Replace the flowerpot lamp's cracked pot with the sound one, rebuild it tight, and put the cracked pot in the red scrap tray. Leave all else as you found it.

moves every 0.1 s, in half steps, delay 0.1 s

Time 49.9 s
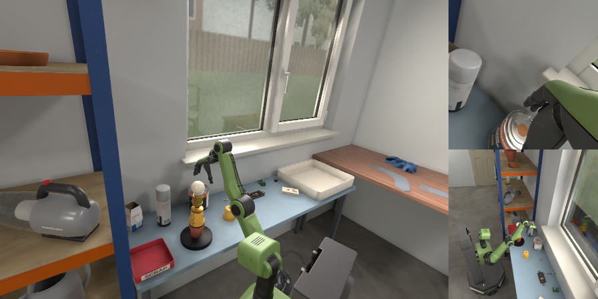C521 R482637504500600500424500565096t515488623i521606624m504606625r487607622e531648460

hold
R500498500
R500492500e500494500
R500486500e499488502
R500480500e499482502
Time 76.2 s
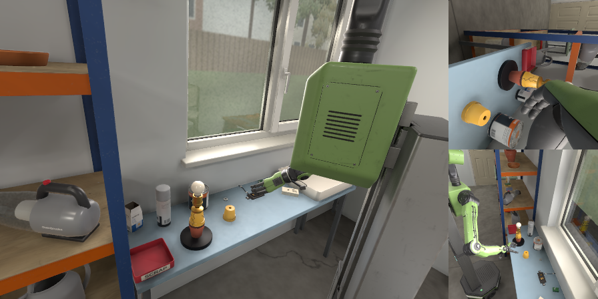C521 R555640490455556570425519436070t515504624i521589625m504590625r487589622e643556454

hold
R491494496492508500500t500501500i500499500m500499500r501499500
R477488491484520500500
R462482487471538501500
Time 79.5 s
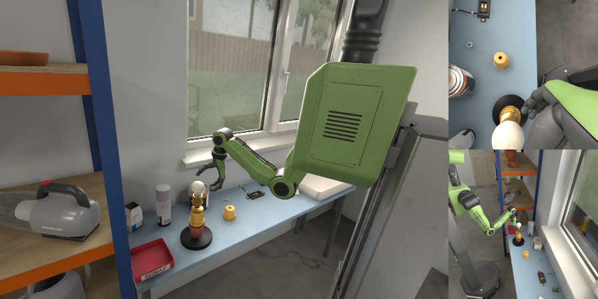C521 R488618463430571507571570506068t515505624i521588625m504589625r488588622e561595424

R484520504490518494500t500502500i500498500
R476532504487528489500
R470538503485532487500i500501500
R472532503489528488500
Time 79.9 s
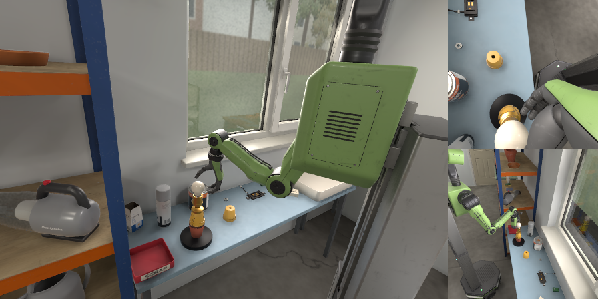C521 R485622464434574511574567493063t515508624i521586625m504587625r488588622e557593425

R478522501492522492500
R488510501495512495500
hold
R502500500500500500500
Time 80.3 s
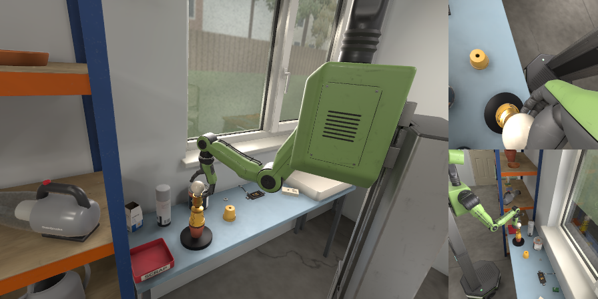C521 R481627464442580516576561477064t515507624i521586625m504587625r488588622e550590427

hold
Rt500505500i500495500m500496500r500496500
R500500500500498500500m500495500
R500500500500494500500t500505500i500495500m500495500r500496500
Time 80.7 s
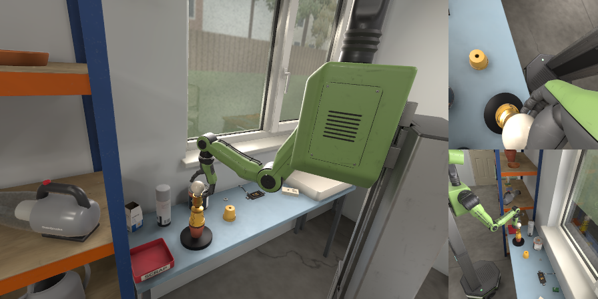C521 R481627464442580516576561477063t515508624i521586625m504586625r488587622e550590427

R502500501502484500500t500505500i500495500m500495500r500495500
R503500503502470500500i500495500m500495500r500495500
R501500506504450499500t500499500i500501500m500495500r500495500
R499500506503430497500t499502500i500499500m500500499r500494500
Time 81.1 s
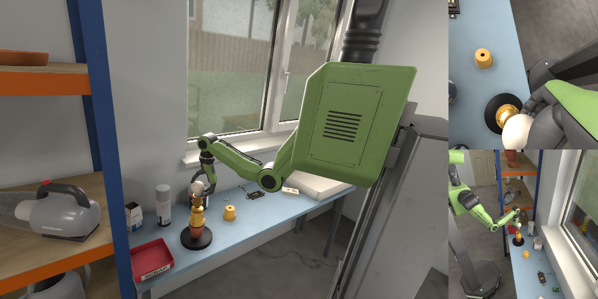C521 R481627464440580510578560486053t516512624i521580625m504580625r488581622e550590427

R496500509505410497500t499507500i500497500m500500499
R495500512505398495500t499513499i500494499m500499499
R493500512503392495500t499513499i500494500m500497500
R492502508502392493500t500513499i500494500
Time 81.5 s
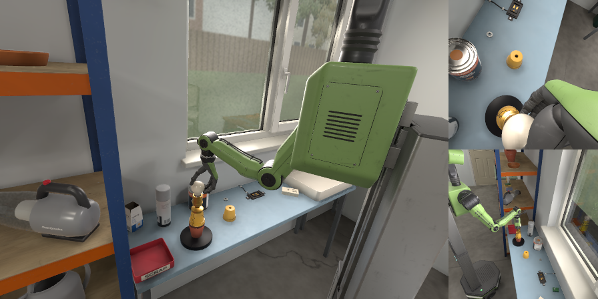C521 R481627465447581476573558536053t516512625i521580625m504580625r488575622e550589431

R492502508501392494500
R489504507499390494500
R489504505499390494500
R488504501497390497500
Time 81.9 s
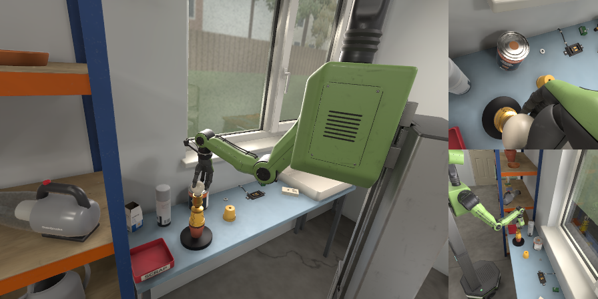C521 R480627465483583447527556578052t516512624i521579626m503580625r488575622e546586436

R489506498497390497500
R489506497495388497500
R490504494496386499500
R492504492496386499500
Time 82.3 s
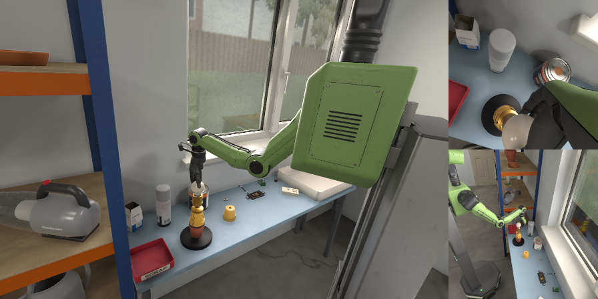C521 R479627465529581449464558573052t516512625i521579626m503579625r488575622e539581438

R495504489496386501500
R497504488494386501500
R499504488494386501500
R501504487497386503500t498513499m501498500
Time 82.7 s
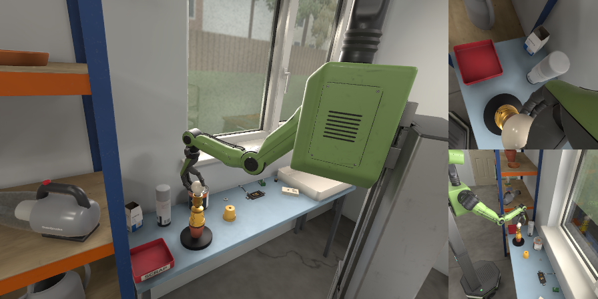C521 R479627464558580485423560520052t517512625i521579626m504579625r488575622e535579437

R505504488497386505500
R507504488497386505500
R510504489497386505500
R511504493499388506500
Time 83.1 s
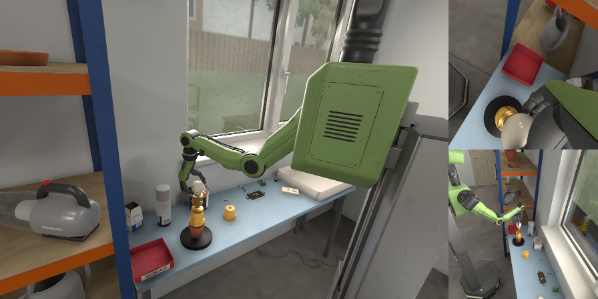C521 R479627463549582530432557455052t517512625i522579626m504579625r488575622e535580432

R511506495499388506500
R513506495501388506500
R512506499501390506500
R513506501503392503500
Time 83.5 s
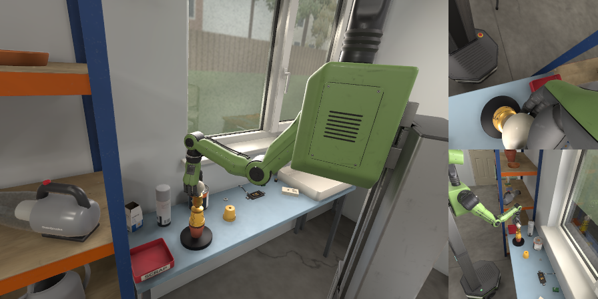C521 R480627463507583555484556418052t516513625i522580626m504580626r488575622e540585427

R511506503505392503500
R510506506505394503500
R508506506504414501500
R504506507504438501500
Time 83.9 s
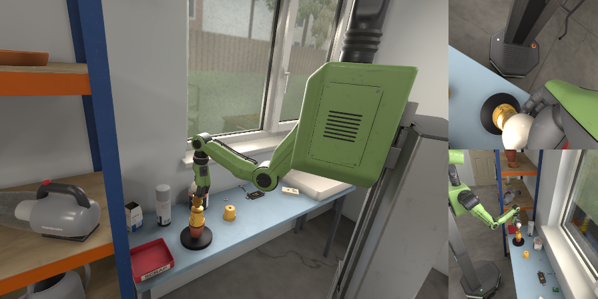C521 R481627464463581546544559432052t515512625i522579626m504580625r488575622e546589425

R503506503502466500500
R500504502
hold
R500504500
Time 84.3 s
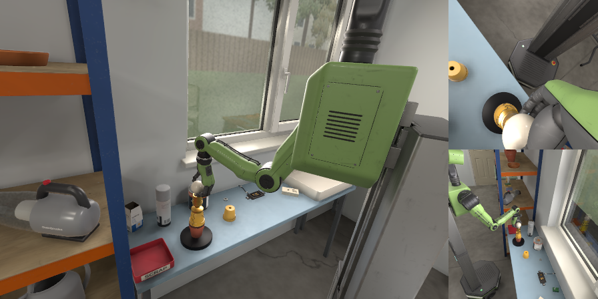C521 R481627464451580534562560449052t515512625i521579626m504579625r488575622e548590426

Rt500510499i499495499m500498500
R500502500500504500500t500503500i500498500m500499500
R500502500500506500500t500499500i500501500m500501500r500501500
R500500498498516500500t500498500i500503500m500502500r500503500
R497498497498530500500t500497500i500504500m500504500r500504500
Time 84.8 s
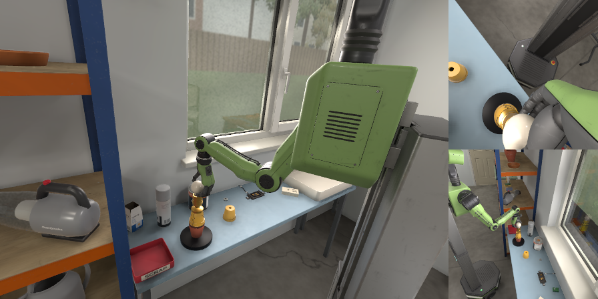C521 R481627464451580535561560448054t515511625i521580626m504580626r488575622e548590426

R495496495496552499500t500496500i500505500m500505500r500505500
R492496494495572497500t500498500i500504500r500506500
R490498492495590497500r500508500
R488498495495602497500
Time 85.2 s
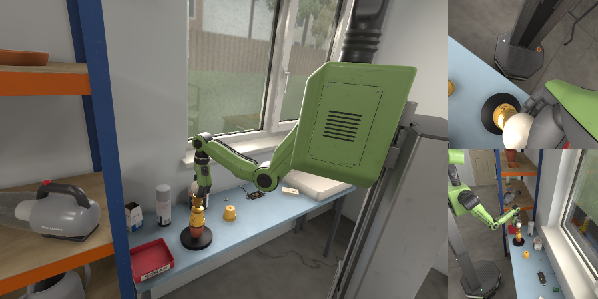C521 R481627464467581548539558429062t514507625i521585626m504585626r488580622e545588425

R486498495497608495500
R485498497497610495500
R487500499499610494500
R488500503499610494500
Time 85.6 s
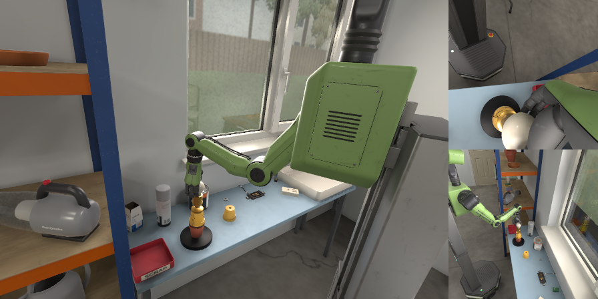C521 R480627463511583554480555419063t514507625i521586626m504585626r488586622e539584428

R489500505501610494500
R489500507501612494500t500501500
R492500510503614495500
R495500512503614497500
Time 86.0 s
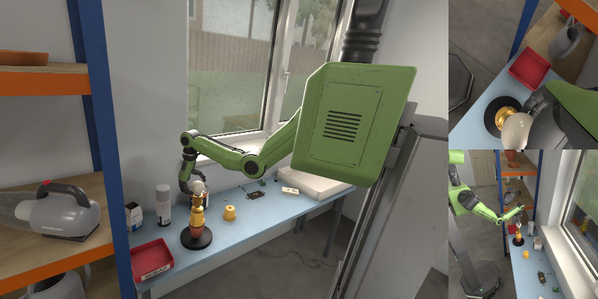C521 R479627464551582527430558458063t514507625i521586626m504585626r488586622e534580433

R498500511503614497500
R500502510503614497500
R503500512506614499500
R507500511506614501500
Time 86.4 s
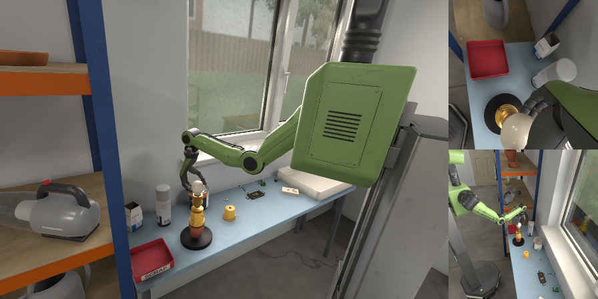C521 R479627464557580482424560525062t514508625i521586626m504585626r488586622e534579437

R511500510506614501500
R510500508504612501500
R512500505505612503500
R513498503505612503500
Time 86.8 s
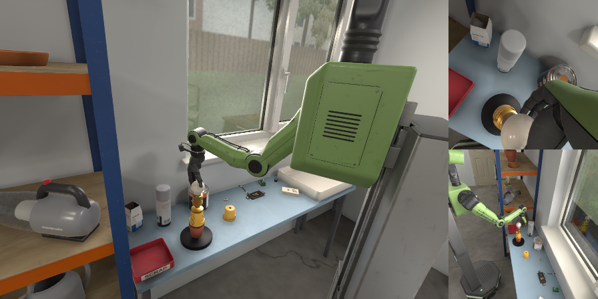C521 R479627465526581448468558575062t514508625i521586626m504585626r488586622e540582438

R515500501503610505500
R512500499503608505500
R511500495501608504500
R511500493499608504500
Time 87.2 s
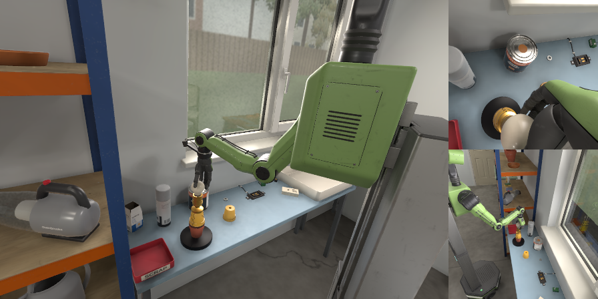C521 R480627465479583448531556577062t514508625i521586626m504585626r488586622e547587436

R510502491499610506500
R508502490497608505500
R505500488495608505500
R502500489495604503500
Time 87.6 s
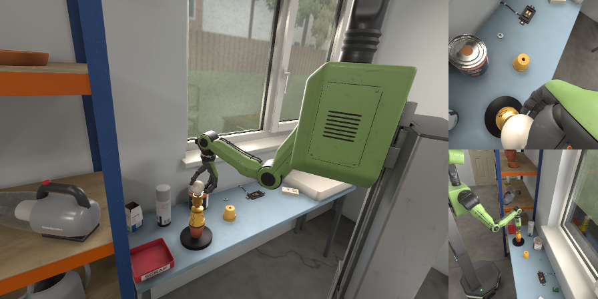C521 R481627465445581479574559532062t514508625i521586626m504585626r488586622e551590431

R500500492495586503500
R499500494496562501500
R499500496498534500500
R500500498
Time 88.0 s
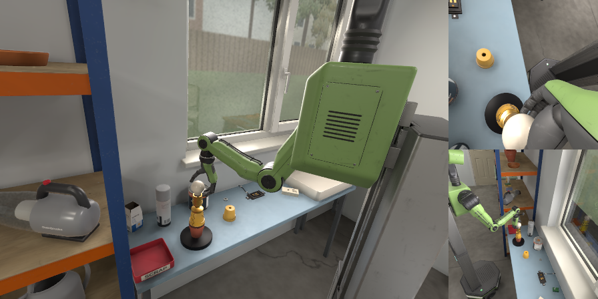C521 R481627464441579513577561481062t514508625i521586626m504585626r488586622e550590427

hold
hold
R500500500500498500500t501504500i500495500m500495500r500496500
R500500500500494500500
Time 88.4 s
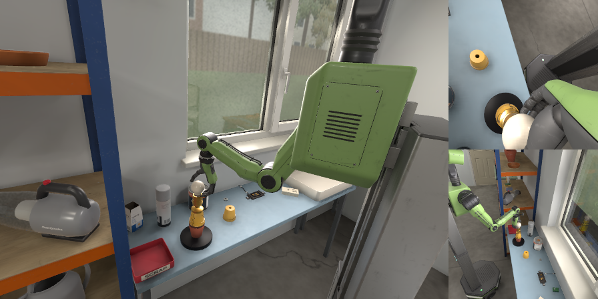C521 R481627464441579516576561477062t514508625i521585626m504585626r488586622e550590427

R500500502501484498500m500495500r500495500
R501500504501470498500t500504500i500495500m500495500r500495500
R499500506504450499500i500495500m500495500r500495500
R500500508504430499500t500499500i500499500m500500499r500495500
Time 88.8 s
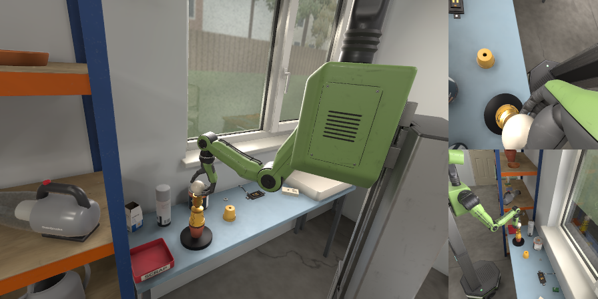C521 R481627464440580507579560490053t516512625i521580626m504580626r488580622e550590428

R496500509505410497500t500504499i500499499m500499499r500495500
R495500512505398495500t499509499i499497499m500498499
R492502510503392495500t499513499i499494500m500497500
R492502508502392493500
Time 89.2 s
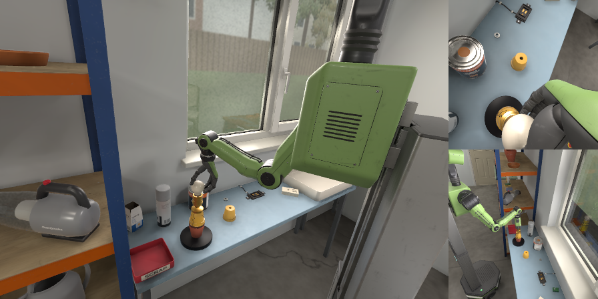C521 R481627465450582471569558543053t516512624i521579625m504580625r488575622e550589431

R491502506501390494500t499512499i500493500m500495500r500499499
R489504505499390494500
R488504503499390494500t499512499
R490506500497390495500i500494499
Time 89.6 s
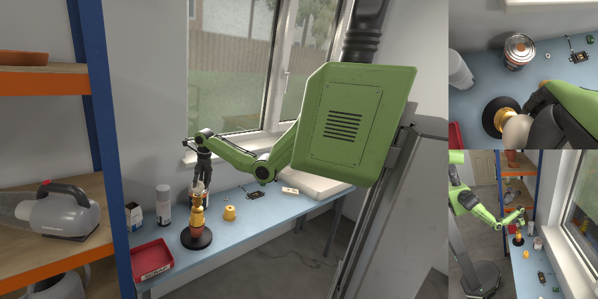C521 R480627465489583445519556581052t515512624i521579626m504579626r488574621e546586436

R489506498497390497500
R491504496495388497500
R492504494496388499500
R494504491494386499500
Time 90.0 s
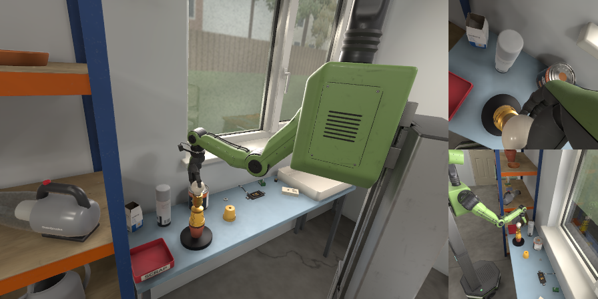C521 R479627465535581452457559568052t516511625i521578625m504578626r488574621e539581438

R495504489494386499500
R497504488494386501500
R501504487495386503500
R503504487495384503500
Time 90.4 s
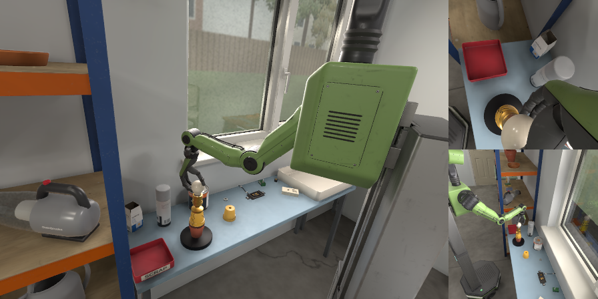C521 R479627464559580491421560512052t517511625i521578625m504578626r488574621e534579437

R505504488497384503500t496513498m501498499
R508504490497386505500
R510504491498386507500
R511504493499388506500
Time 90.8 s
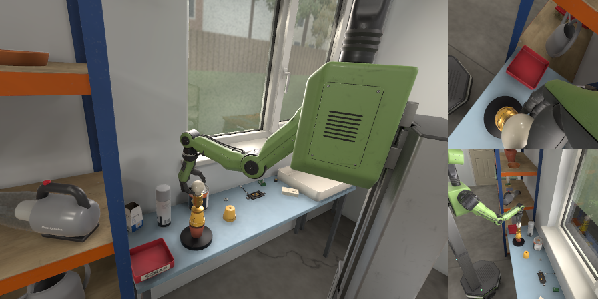C521 R479627463545582535437557448052t516512624i522578625m504579625r488574621e534580432

R511504495499388506500
R512506497501388504500
R512506499501390506500t499512499m500495499
R511506502503392505500
